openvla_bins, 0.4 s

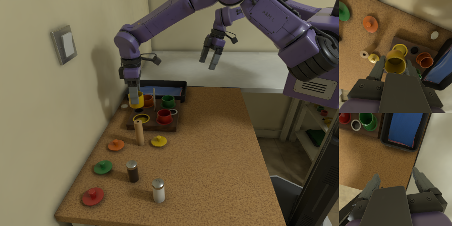R 178 -235 1025, -27 85 44, -31 -51 80, 92. L -126 -61 810, 2 84 54, -2 -54 84, 55. Base. Camera 532, -3 -84 -55

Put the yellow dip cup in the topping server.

128 128 128 128 128 128 249 132 146 151 128 128 128 142 128 128 128
